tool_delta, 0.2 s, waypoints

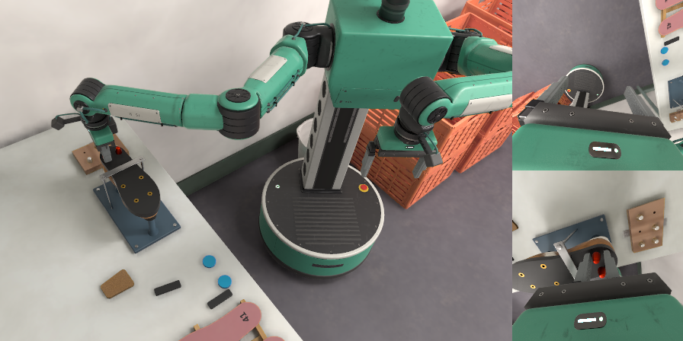R -355 950 827, 0 100 0, -51 0 86, 24. L 356 739 632, 0 100 0, -100 0 -3, 110. Base. Camera 1125, 6 77 64, 100 -7 0

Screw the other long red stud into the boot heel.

R500499499500500458507 L500500500500500500500 B500500500
